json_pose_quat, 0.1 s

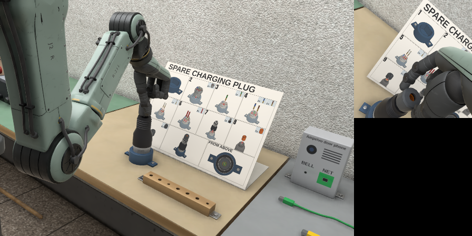R 521 24 177, 0 0 -100, 99 -16 0, 5, tips 0 39 148, 41 73 150, 8 54 84, -13 51 74. Camera -284 -412 504, 86 36 -36, 42 -90 12
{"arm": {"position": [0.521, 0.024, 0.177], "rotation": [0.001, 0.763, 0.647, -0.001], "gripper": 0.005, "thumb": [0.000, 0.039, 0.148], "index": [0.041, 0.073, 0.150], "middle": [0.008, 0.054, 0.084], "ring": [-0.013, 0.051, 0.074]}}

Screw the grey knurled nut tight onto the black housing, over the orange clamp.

{"arm": {"position": [0.521, 0.023, 0.178], "gripper": 0.000, "thumb": [0.007, 0.041, 0.148], "index": [0.036, 0.068, 0.149], "middle": [0.008, 0.054, 0.083], "ring": [-0.013, 0.051, 0.073]}}
